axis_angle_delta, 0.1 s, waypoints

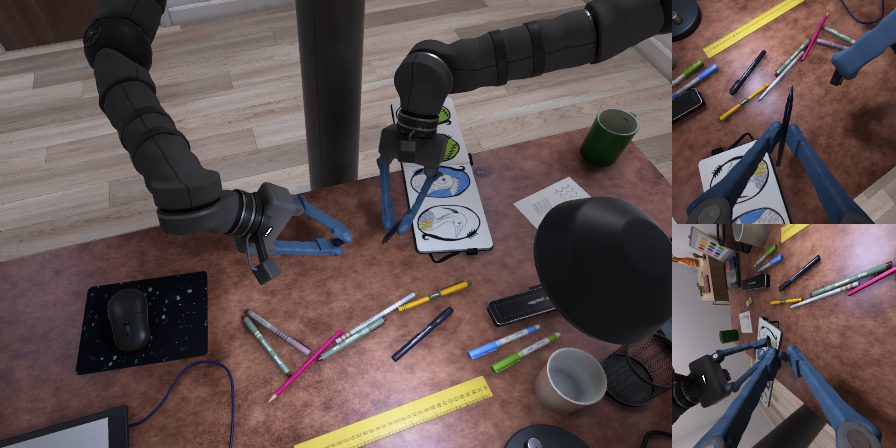R 560 98 130, -30 70 -65, 44 -50 -74, 11. L 484 190 88, 48 -6 -88, -29 -95 -9, 8. Camera 979 165 772, -57 -9 -82, -15 99 -1

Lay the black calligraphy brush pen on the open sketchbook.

right position: 0.8 6.0 1.3; rotation: 0.27 0.90 -0.34 10.7; gripper: 0.0
left position: -1.0 2.5 0.1; rotation: 0.17 -0.25 -0.95 7.6; gripper: 0.0
